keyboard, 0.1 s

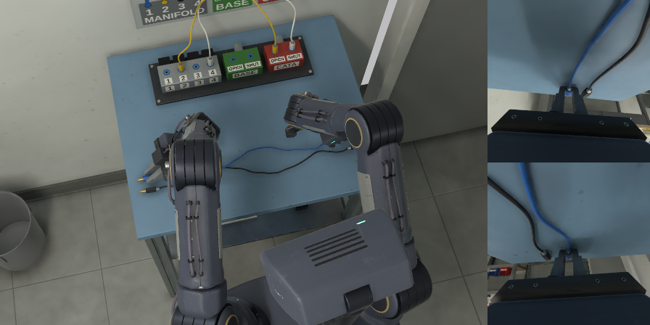R 281 1527 764, 63 76 15, -24 0 97, 13. L -230 1527 636, -62 77 -19, 29 0 -96, 13. Base. Camera 1543, 0 92 40, 100 0 0

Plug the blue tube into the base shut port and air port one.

R> r2 w1 j1 x13 L> r2 w1 l1 x13
